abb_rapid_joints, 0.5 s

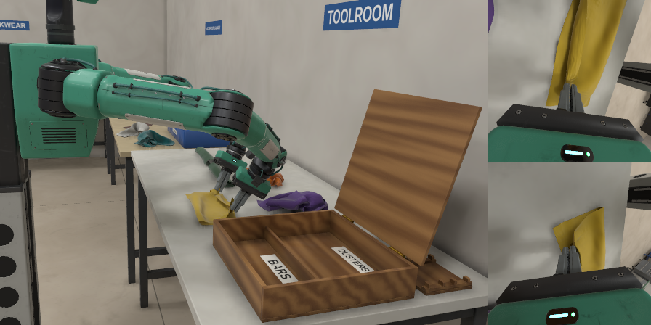R joints 86 29 -112 84 120 -71 -36, 548 -105 890, -44 25 -87, -87 12 47, 2. L joints 80 28 -104 84 -66 76 -34, 541 93 892, -45 -23 -86, -88 -7 48, 3. Torso joints 703. Base. Camera 175 -1433 1378, 28 93 -24, 96 -28 4
T_ROB_R: MoveAbsJ [85.6,28.5,-112.2,83.5,120.4,-70.8,-35.6], vmax, fine, tool0;
T_ROB_R: g_MoveTo 2.1;
T_ROB_L: MoveAbsJ [80.5,28.4,-104.0,83.6,-65.8,76.2,-34.3], vmax, fine, tool0;
T_ROB_L: g_MoveTo 2.8;
Set_torso [703.1];
Set_base [0.0,0.0,0.0];

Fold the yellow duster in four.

T_ROB_R: MoveAbsJ [85.3,27.5,-113.0,83.0,117.9,-69.5,-35.1], vmax, fine, tool0;
T_ROB_R: g_MoveTo 22.2;
T_ROB_L: MoveAbsJ [80.2,27.4,-104.6,82.2,-68.0,75.3,-35.4], vmax, fine, tool0;
T_ROB_L: g_MoveTo 25.9;
Set_base [0.0,-0.1,0.0];
